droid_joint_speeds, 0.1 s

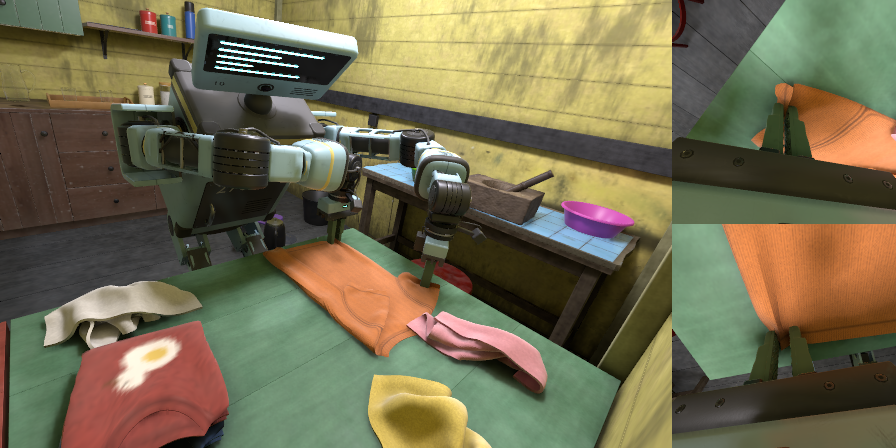R joints 133 -9 -97 96 97 -81 105, 357 132 794, -1 0 -100, -1 -100 0, 15. L joints 134 28 -105 74 100 -81 74, 628 185 795, 0 -1 -100, 49 -87 1, 4. Torso joints 272. Base. Camera 945 -435 1203, -66 63 -41, 65 75 12

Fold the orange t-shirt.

[0.00, 0.03, 0.00, 0.04, -0.01, 0.00, 0.01, 0.88, 0.00, 0.00, 0.00, 0.00, 0.00, 0.00, 0.00, 0.97, 0.000, 0.000, 0.000, 0.00]
